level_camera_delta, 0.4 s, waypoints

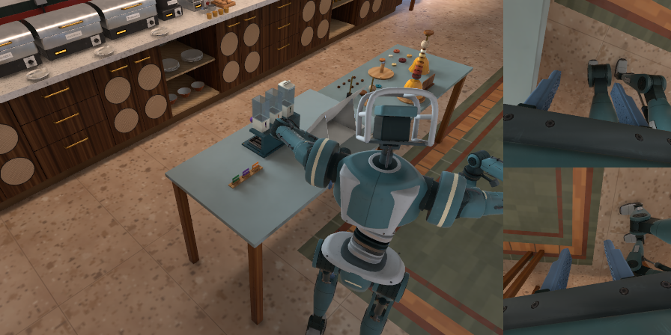R 851 1181 1141, 1 100 1, -47 1 -88, 48. L 379 1300 1315, 0 100 0, 79 0 -62, 73. Base. Camera 1362, -2 66 75, 100 2 0

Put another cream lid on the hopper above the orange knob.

R500500501500500500500 L500500501500500500500 B593476560
